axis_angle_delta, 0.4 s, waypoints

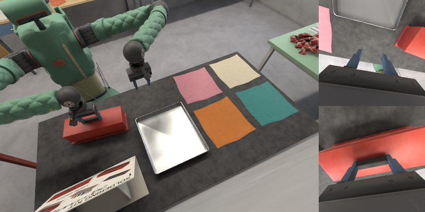R 716 -15 120, 0 0 -100, -35 -94 0, 80. L 750 300 204, 0 0 -100, -22 -98 0, 57. Base. Camera 1252 117 805, -48 25 -84, 57 82 -8

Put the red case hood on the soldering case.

right position: -0.1 0.0 -1.3; rotation: 0.05 -1.00 0.08 0.1; gripper: 7.0
left position: 0.0 0.0 0.0
